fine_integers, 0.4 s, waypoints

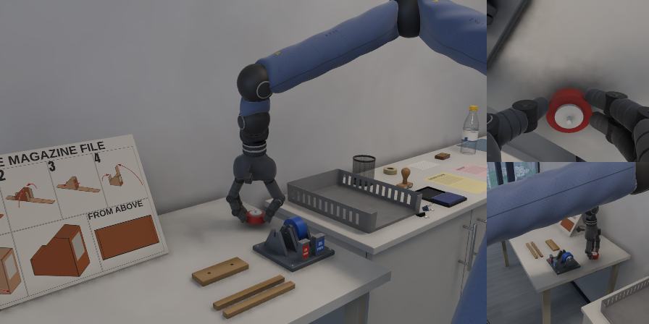R 796 -74 37, 10 -10 -99, 84 55 3, 44, tips 0 -33 176, 15 29 177, -15 37 178. Camera -74 678 513, 74 -61 -28, -64 -77 -1
79568,-7389,3660,14283,26402,-618,4383,0,-3314,17609,1517,2920,17747,-1517,3717,17824

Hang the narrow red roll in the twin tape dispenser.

79116,-7389,7853,16721,27264,2088,2909,0,-1820,17177,1517,2220,17565,-1517,2154,17522
